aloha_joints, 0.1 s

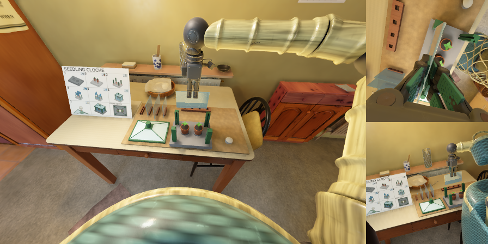R joints 118 30 82 110 114 88 -15, 622 9 1001, 1 0 -100, -100 -4 -1, 3. Torso joints 470. Camera 130 7 1320, 69 7 -72, 9 -100 0
[2.058, 0.529, 1.434, 1.920, 1.996, 1.536, -0.260, 0.03, 0.470]

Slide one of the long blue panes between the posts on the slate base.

[2.053, 0.537, 1.421, 1.933, 1.990, 1.533, -0.226, 0.00, 0.470]
